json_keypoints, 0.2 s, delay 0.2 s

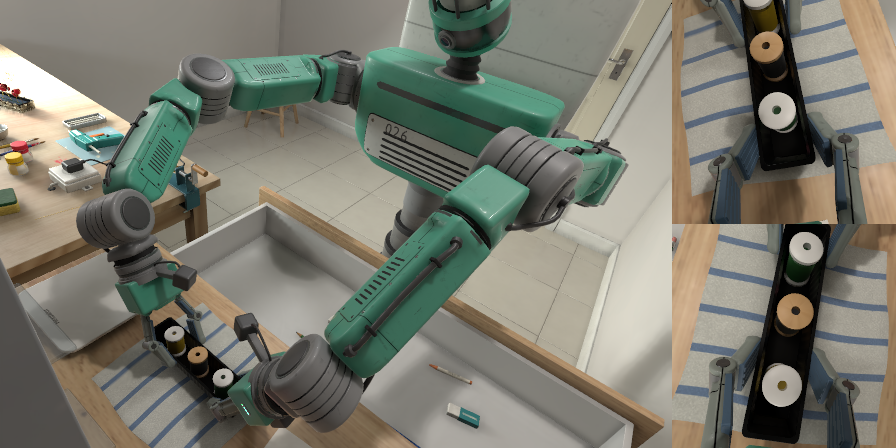R 666 -75 179, -1 55 -83, 100 1 0, 42. L 664 35 178, 1 -61 -79, -100 -1 0, 42. Base. Camera 872 285 737, -68 -42 -60, -61 78 14
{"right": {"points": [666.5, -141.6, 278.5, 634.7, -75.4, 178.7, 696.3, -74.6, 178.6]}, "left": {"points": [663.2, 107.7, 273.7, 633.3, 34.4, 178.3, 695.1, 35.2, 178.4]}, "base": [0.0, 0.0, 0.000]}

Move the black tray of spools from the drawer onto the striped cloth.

{"right": {"points": [666.2, -141.2, 278.6, 617.4, -75.2, 178.9, 713.2, -74.0, 178.8]}, "left": {"points": [663.0, 107.5, 273.3, 617.3, 34.2, 177.9, 710.6, 35.4, 177.8]}, "base": [0.0, -0.1, 0.000]}
